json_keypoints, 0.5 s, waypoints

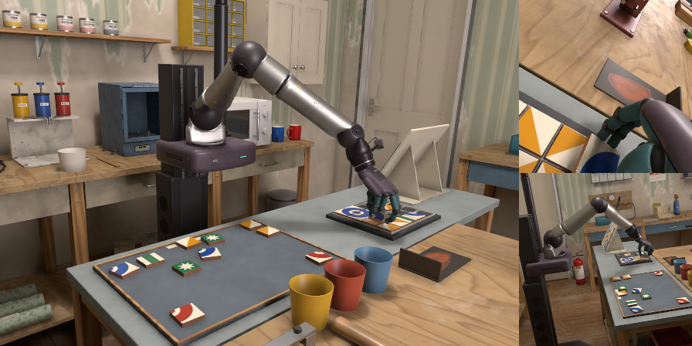R 667 161 922, -6 10 -99, 100 -6 -7, 43, tips 15 18 124, 24 75 125, 6 75 125, -10 42 56, -22 42 51. Base. Camera 1239 -850 1311, -71 66 -24, 68 73 3
{"arm": {"points": [674.7, 148.3, 1041.3, 636.2, 162.3, 924.3, 698.5, 158.8, 920.1], "thumb": [14.9, 17.8, 124.3], "index": [23.5, 75.3, 125.2], "middle": [6.2, 75.4, 125.4], "ring": [-10.1, 42.4, 56.1], "little": [-21.9, 41.9, 50.8]}, "base": [0.0, 0.0, 0.000]}

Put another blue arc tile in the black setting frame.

{"arm": {"points": [684.8, 328.7, 1040.7, 650.5, 345.3, 924.3, 698.8, 344.4, 920.1], "thumb": [16.2, 30.1, 122.5], "index": [22.9, 69.5, 124.3], "middle": [6.1, 69.6, 124.1], "ring": [-10.5, 41.9, 56.7], "little": [-21.2, 41.1, 51.4]}, "base": [-0.2, 0.3, 0.000]}
